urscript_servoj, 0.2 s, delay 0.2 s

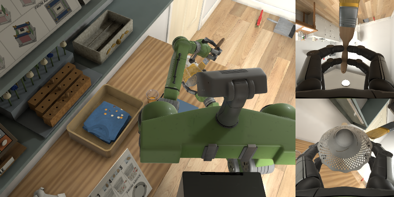R joints -9 -4 15 77 131 -22 -66, 662 -34 287, 90 42 14, 26 -76 60, 112, tips 18 -64 147, 18 64 147, -18 64 147, -18 -62 147. L joints -14 25 47 49 68 -88 -107, 698 -122 460, 42 -77 -47, 88 47 1, 5, tips 19 12 130, 18 -9 131, -18 -14 131, -18 14 129. Torso joints 843. Base. Camera -527 263 1606, 62 -3 -78, 0 -100 3
servoj([-0.1645, -0.0690, 0.2551, 1.3412, 2.2784, -0.3825, -1.1519]) # right
rq_move(29) # right
set_thumb([0.018, -0.064, 0.147]) # right
set_index([0.018, 0.064, 0.147]) # right
set_middle([-0.018, 0.064, 0.147]) # right
set_ring([-0.018, -0.062, 0.147]) # right
servoj([-0.2408, 0.4296, 0.8231, 0.8479, 1.1906, -1.5324, -1.8635]) # left
rq_move(245) # left
set_thumb([0.019, 0.012, 0.130]) # left
set_index([0.018, -0.009, 0.131]) # left
set_middle([-0.018, -0.014, 0.131]) # left
set_ring([-0.018, 0.014, 0.129]) # left
set_torso([0.843])
set_base([0.000, 0.000, 0.0000])

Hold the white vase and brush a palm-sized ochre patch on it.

servoj([-0.1670, -0.0706, 0.2539, 1.3429, 2.2897, -0.3774, -1.1420]) # right
rq_move(59) # right
set_thumb([0.017, -0.038, 0.150]) # right
set_index([0.020, 0.022, 0.148]) # right
set_middle([-0.016, 0.022, 0.148]) # right
set_ring([-0.017, -0.026, 0.148]) # right
servoj([-0.2423, 0.4528, 0.8342, 0.8419, 1.1990, -1.5419, -1.8417]) # left
rq_move(255) # left
set_thumb([0.019, 0.005, 0.125]) # left
set_index([0.018, 0.002, 0.124]) # left
set_middle([-0.019, 0.002, 0.121]) # left
set_ring([-0.019, -0.001, 0.121]) # left
